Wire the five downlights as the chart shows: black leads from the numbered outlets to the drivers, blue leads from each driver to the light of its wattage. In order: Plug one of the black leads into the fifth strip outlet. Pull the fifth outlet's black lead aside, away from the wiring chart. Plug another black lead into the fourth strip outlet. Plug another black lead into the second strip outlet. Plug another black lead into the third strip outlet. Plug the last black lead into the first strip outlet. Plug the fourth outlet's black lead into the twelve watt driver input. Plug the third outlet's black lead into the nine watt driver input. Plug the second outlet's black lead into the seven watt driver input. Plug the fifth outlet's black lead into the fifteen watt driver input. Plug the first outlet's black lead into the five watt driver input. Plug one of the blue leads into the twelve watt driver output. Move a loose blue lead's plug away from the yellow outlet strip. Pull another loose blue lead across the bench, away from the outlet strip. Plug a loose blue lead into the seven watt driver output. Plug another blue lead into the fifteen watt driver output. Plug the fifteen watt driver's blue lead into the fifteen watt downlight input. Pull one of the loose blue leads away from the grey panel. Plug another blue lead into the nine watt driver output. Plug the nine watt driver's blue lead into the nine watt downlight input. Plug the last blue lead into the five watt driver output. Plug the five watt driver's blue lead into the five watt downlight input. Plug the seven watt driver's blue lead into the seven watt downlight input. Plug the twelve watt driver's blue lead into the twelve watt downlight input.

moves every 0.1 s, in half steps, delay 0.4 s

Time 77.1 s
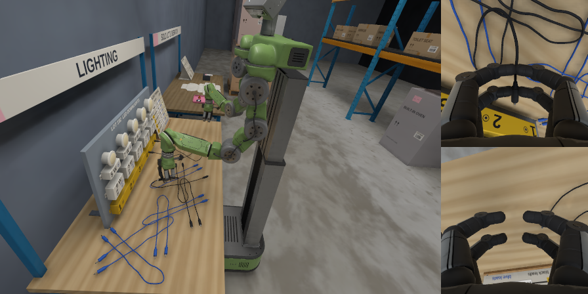C532 R493678624500600500481500402022t518481631i518519631m482519631r482480631e535623560 L443692460491599493550498413000t518507631i518495631m482490630r482513630e526633455

L444514495501524504500
L466508498500514503500
L486502499
L497500500
L503500500500500503500
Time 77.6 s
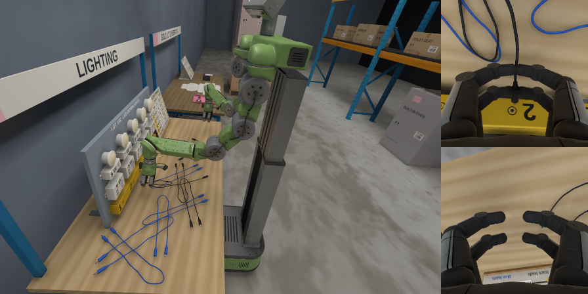C532 R493678624500600500481500402022t518481631i518519631m482519631r482480631e535623559 L421697456487599500505500400000t518507631i518495631m482490630r482513630e507631454

hold
hold
L500498500
L497496500
L494496500500502500500
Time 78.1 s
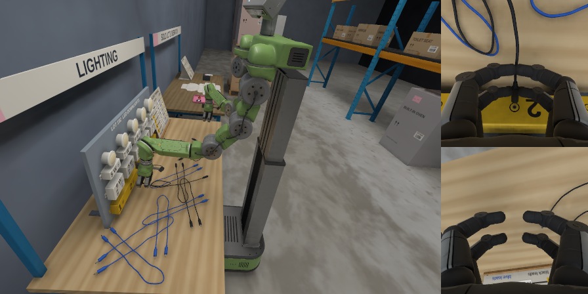C532 R493678624500600500481500402022t518481631i518519631m482519631r482480631e535623559 L418699456486599500500500400000t518507631i518495631m482490630r482513630e503629454

L493496498
L494498500
L494498500
L496498498
L496498498
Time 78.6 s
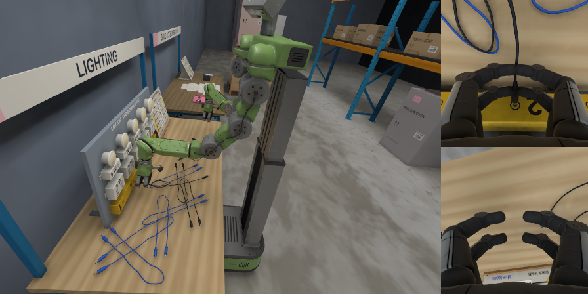C532 R493678624500600500481500402022t518481631i518519631m482519631r482480631e535623559 L416698456486599500499500400000t518507631i518495631m482490630r482513630e502629454

L494496500
hold
L494494500
hold
hold
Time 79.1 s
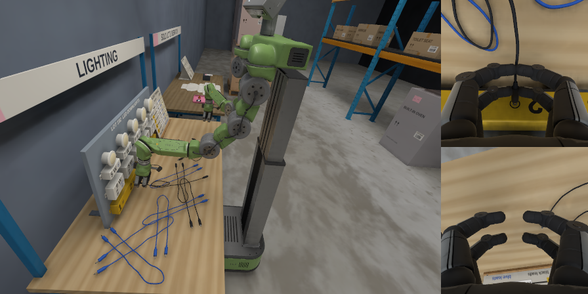C532 R493678624500600500481500402022t518481631i518519631m482519631r482480631e535623559 L415698456486599500499500400000t518507631i518495631m482491630r482513630e500628454

L496494501501500501500
L494490500
L494488500
L493486501
L492484500
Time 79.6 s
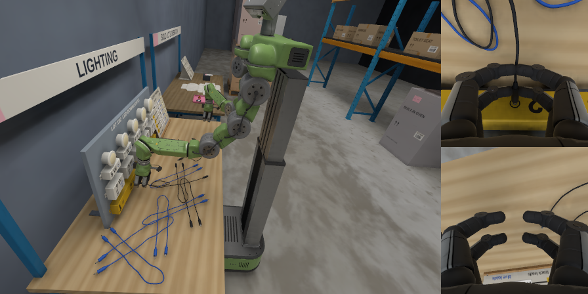C532 R493678624500600500481500402022t518481631i518519631m482519631r482480631e535623559 L415698456486599500499500400000t518507631i518495631m482491630r482513630e500628454

L487484501r500478485
L483486499
L482488501
L479486500
L477486499
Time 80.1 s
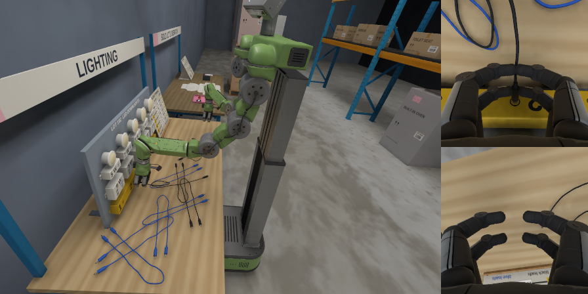C532 R493678624500600500481500402022t518481631i518519631m482519631r482480631e535623559 L415697456487599500499500400000t518507631i518495631m482491630r482513630e500628454

L477486499
L483488499
L489490499
L493490501
L497492500
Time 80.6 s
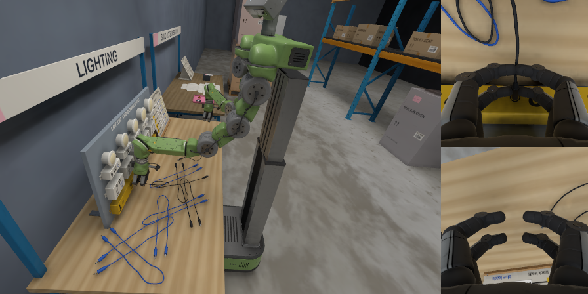C532 R493677624500600500481500402022t518481631i518519631m482519631r482480631e535623560 L413696456487599500499500400000t518507631i518495631m482490631r482513630e497626454

L500494500
L506496500
hold
hold
L503496500
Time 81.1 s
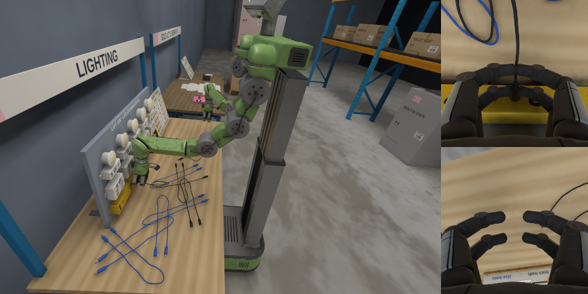C532 R493678624500600500481500402022t518481631i518519631m482519631r482480631e535623560 L413696456487599500499500400000t518507631i518495631m482490631r482513631e498627454

L500498500t500488490i500519485m500518487r500481487
Lt500498495i500504493m500506494r500492494
Lt500509499i500490498m500494499r500503499
Lt500512500i500486499m500490500r500506500
Lt500512502i500484501m500489501r500507501
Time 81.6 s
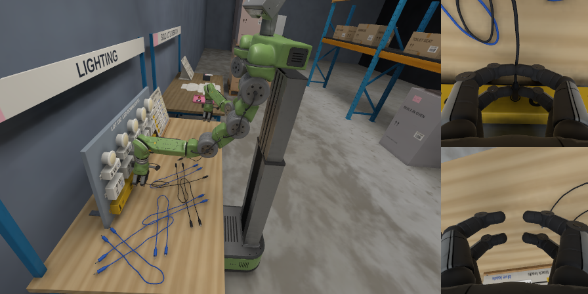C532 R493678624500600500481500402022t518481631i518519631m482519631r482480631e535623559 L413697456486599500499500400000t518507631i518495631m482490631r482513631e499627454

Lt500506501i500491502m500493501
L503498500t500501500i500497501m500498501r500502501
L504492499
L510486499m500501500r500499500
L528484498501504499500
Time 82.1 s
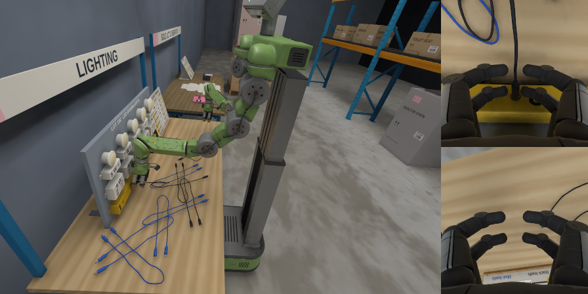C532 R493678624500600500481500402022t518481631i518519631m482519631r482480631e535623559 L412696456486599500499500400024t519520631i518480630m482480631r482519631e498627454

L552486498501508499500
L577482498501512499500
L595478503500518497500
L595480521502530496500
L586486546503542494500
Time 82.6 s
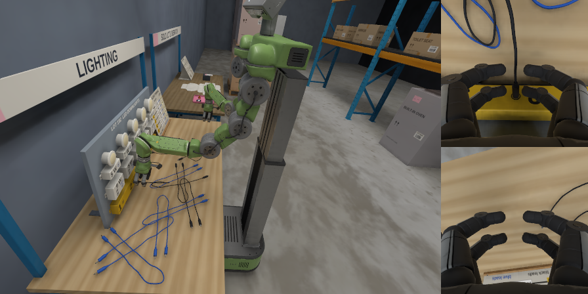C532 R493678624500600500481500402022t518481631i518519631m482519631r482480631e535623559 L417694456486599501497501400023t519519631i518481631m482481631r482519631e501628453

L563494569503550492500
L541500587502556490500
L527502597502560490500
L522504602502562490500
L521504603502562490500
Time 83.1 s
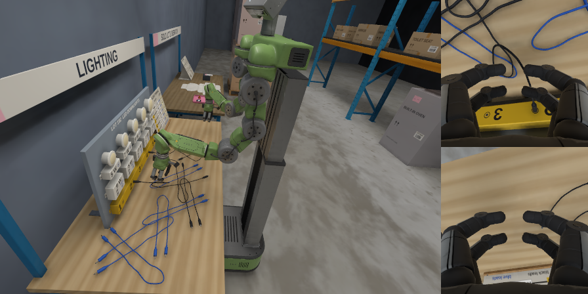C532 R493677624500600500481500402022t518481631i518519631m482519631r482480631e535623559 L440689463489599506471502404023t519519631i518481631m482481631r482519631e522633454

L521506603500560492500
L520510599499560493500
L517520593499558493500
L511538571499550493500
L505550544499538496500
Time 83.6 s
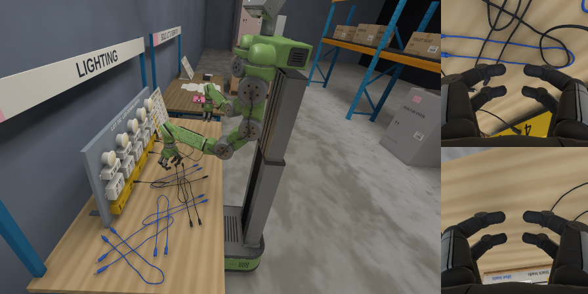C532 R493678624500600500481500402022t518481631i518519631m482519631r482480631e535623559 L447690490502600508424507435023t519519631i518481631m482481631r482519631e519632459

L502544520500524497500
L503530503501512499500
L503516497501504501500
hold
hold
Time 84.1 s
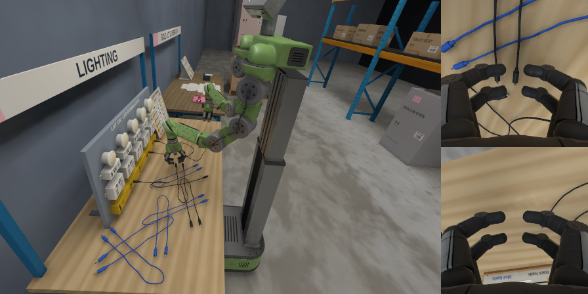C532 R493678624500600500481500402022t518481631i518519631m482519631r482480631e535623559 L450699510511599502404511475023t519519631i518481631m482481631r482519631e510630469

hold
hold
hold
L500498497
L502498496
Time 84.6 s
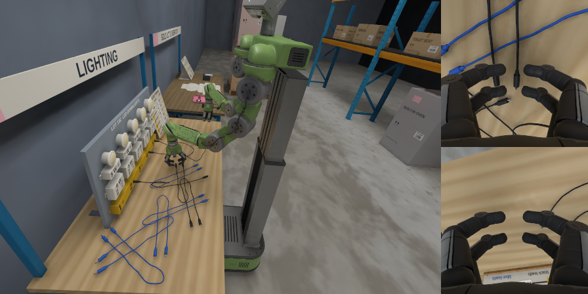C532 R493678624500600500481500402022t518481631i518519631m482519631r482480631e535623559 L450702510511599502403511479023t519519631i518481631m482481631r482519631e509630470

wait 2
L501498499
hold
L501504499
L501514499
L503522497
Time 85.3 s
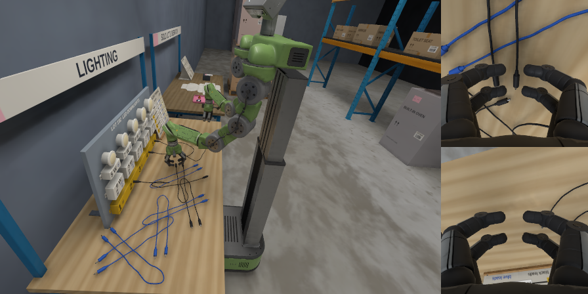C532 R493678624500600500481500402022t518481631i518519631m482519631r482480631e535623559 L450702510511599502403511479023t519519631i518481631m482481631r482519631e510630470

L503530497
L501530499
L501524499
L503518497
L501514499
L501510499
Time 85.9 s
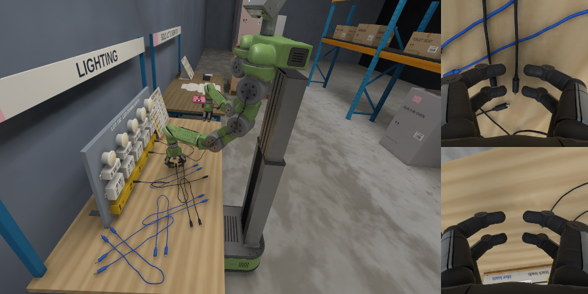C532 R493678624500600500481500402022t518481631i518519631m482519631r482480631e535623559 L450708510511599502403512478023t519519631i518481631m482481631r482519631e508630470

hold
hold
Lt500498500i500503500m500503500r500497500
Lt500496500i500505500m500505500r500495500
L503502497t500496500i500505500m500505500
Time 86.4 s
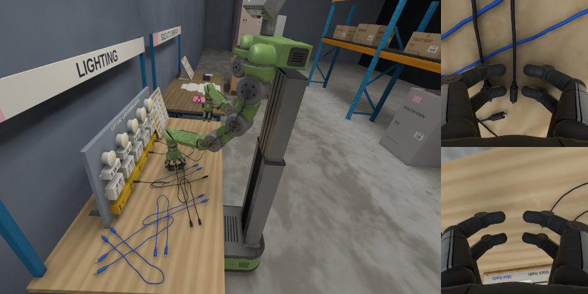C532 R493678624500600500481500402022t518481631i518519631m482519631r482480631e535623559 L450712510511599502403511479022t519519631i518481631m482481631r482519631e508630471

Lt500496500i500505500m500505500r500495500
Lt500497500i500505500m500505500r500495500
Lt500497500i500505500m500505500r500495500
Lt500497500i500505500m500499500r500501500
Lt500497500i500505500m500499499r500501500
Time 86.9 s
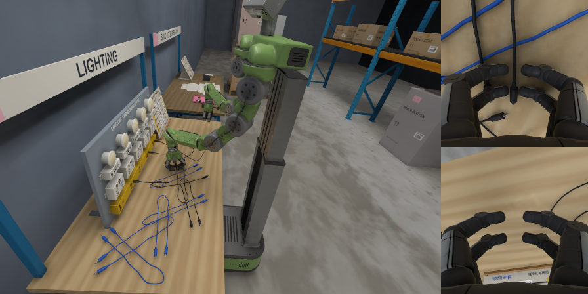C532 R493678624500600500481500402022t518481631i518519631m482519631r482480631e535623559 L450713510511599503403511479014t519515630i518485631m482485631r482514630e508630471

Lt500496500i500505500
Li500505500
Lt500496500i500505499
L501500499t500496500i500506499
Li500503499
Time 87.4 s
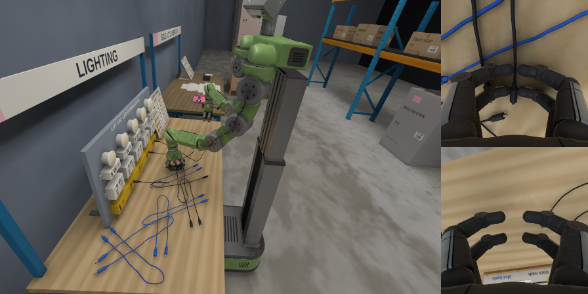C532 R493678624500600500481500402022t518481631i518519631m482519631r482480631e535623559 L450713510511599503403511479003t519511630i518492631m482486631r482513630e508630471

Lt500497498i500507496m500505498r500495498
Lt500491493i500515489m500514492r500486492
Lt500486489i500523482m500521486r500479486
Lt500485489i500523482m500521486r500479486
L501492499
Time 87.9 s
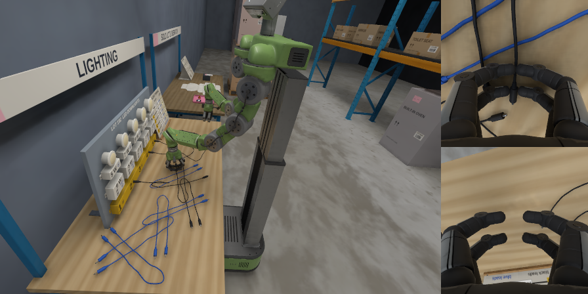C532 R493678624500600500481500402022t518481631i518519631m482519631r482480631e535623559 L450712510511599502403511479000t519509632i518493632m482486630r482513631e508630471

L500482500i500522483
L500474500
L500470500
L501472499
L501476499m500521487
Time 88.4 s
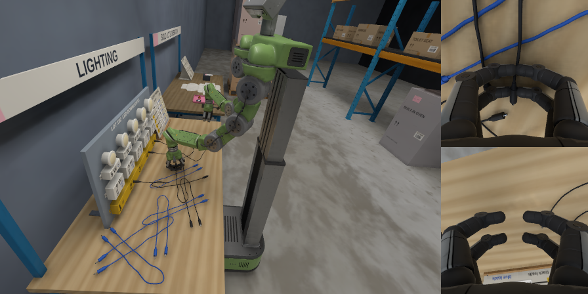C532 R493678624500600500481500402022t518481631i518519631m482519631r482480631e535623559 L450712510511599502403511478000t519508630i518496630m482488629r482511629e508630471

L500484497
hold
Lr500479486
Lm500521486
L501494499
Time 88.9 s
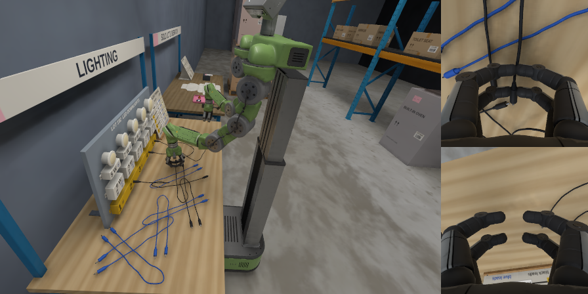C532 R493678624500600500481500402022t518481631i518519631m482519631r482480631e535623559 L450705510511599503403511478000t519508630i518496630m482489629r482511629e509630470

L504476499501490501500
L504458496503478503500
L498448483503462503500
L493448471503446506500
L489462464503438506500
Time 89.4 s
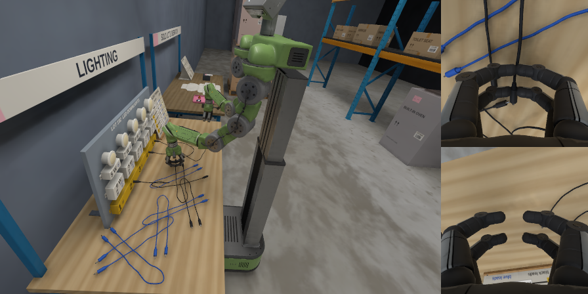C532 R493678624500600500481500402022t518481631i518519631m482519631r482480631e535623559 L450704510511599503403511478000t519508630i518496630m482489629r482511629e509630470

L485480460501438507500
L479492457501438507500
L475500455500438508500
L468504456498438507500
L458508463497440508500
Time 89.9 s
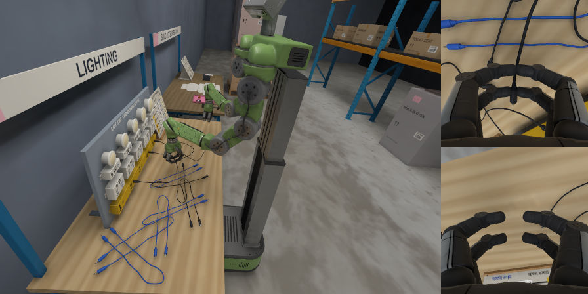C532 R493678624500600500481500402022t518481631i518519631m482519631r482480631e535623559 L448692504503600509422508438000t519508630i518496630m482489629r482511629e515630465

L439514469497442508500
L423518475497446508500
L420520486497458506500
L427518497497472506500
L446512500498484504500
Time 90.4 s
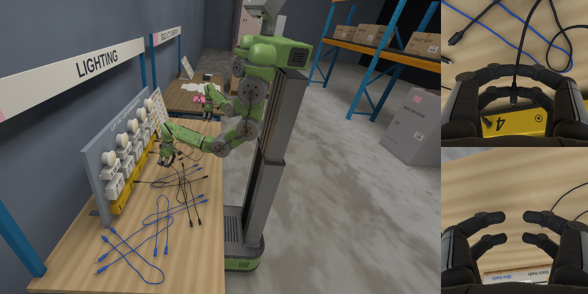C532 R493678624500600500481500402022t518481631i518519631m482519631r482480631e535623559 L438693493491599506470503405000t519508630i518496630m482489629r482511629e516631462

L467508500500490503500
L486502499
L497498500
hold
hold
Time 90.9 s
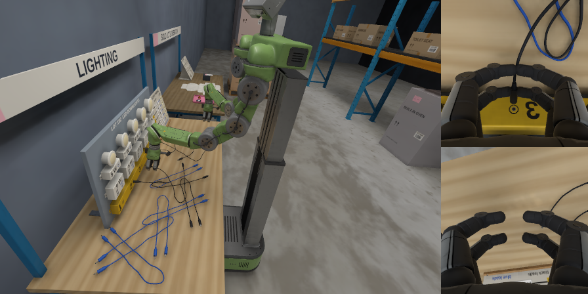C532 R492678624500600500481500402022t518481631i518519631m482519631r482480631e535623559 L418699490487599500501500400000t519508630i518496630m482489629r482511629e499625466

hold
L501500499499500501500
L497500497
L493498498
L492498497
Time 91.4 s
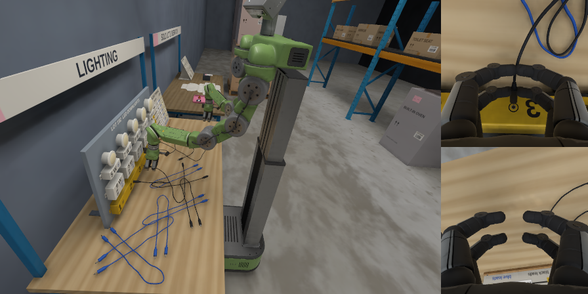C532 R493678624500600500481500402022t518481631i518519631m482519631r482480631e535623559 L417699490487599500501500400000t519508630i518496630m482489629r482511629e498625466

L493498498
L496498498
L496496498
L493494498
L493490498
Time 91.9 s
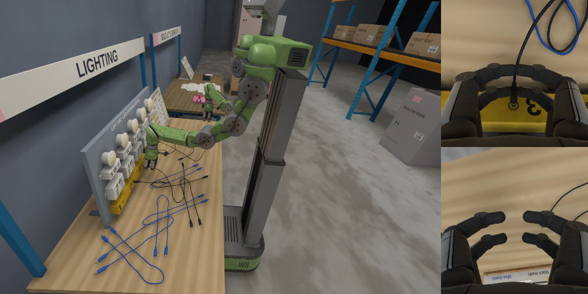C532 R493678624500600500481500402022t518481631i518519631m482519631r482480631e535623559 L416699490486599500501500400000t519508630i518496630m482489629r482511629e497624467

L492486500
L489486499
L486488499500500503500
L483488499
L482488501
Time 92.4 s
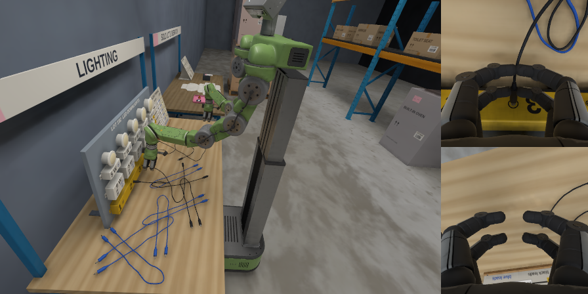C532 R493678624500600500481500402022t518481631i518519631m482519631r482480631e535623559 L415698490487599499501500400000t519508630i518496630m482489630r482511629e496623467

L479486500
L476484500
L482488501
Li500523483
L486488499
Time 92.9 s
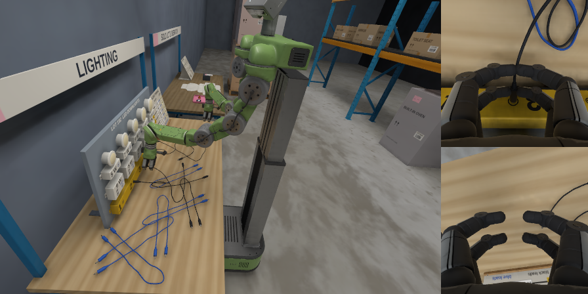C532 R493677624500600500481500402022t518481631i518519631m482519631r482480631e535623560 L413697490487599499501499400000t519508630i518496630m482488630r482511630e494622467

L492490500503500503500
L494494500
L499494499t500485489
L503496500
Lm500522485
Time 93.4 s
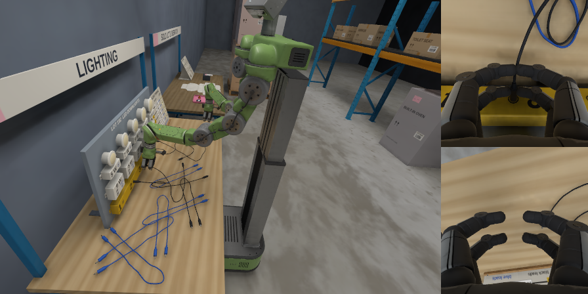C532 R493678624500600500481500402022t518481631i518519631m482519631r482480631e535623560 L413697490487599499501499400000t519508630i518496630m482488630r482511630e493622467

hold
Lr500478485
hold
hold
L501498499t499490493i500516488m500516489r500484489
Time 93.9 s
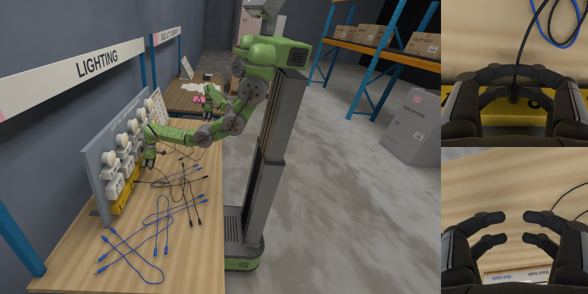C532 R493678624500600500481500402022t518481631i518519631m482519631r482480631e535623559 L413697490486599500501500400000t519508630i518496630m482488630r482511630e495623467

Lt499501497i500500496m500504496r500496496
L503500500t500510500i500487500m500494500r500506500
L501500499t500511501i500485500m500492501r500508501
Lt500511502i500484501m500491501r500509501
Lt500505501i500492501m500495501r500506501
Lt500501500i500498500m500499500r500502500
Lt500499500
L504492499r500499500
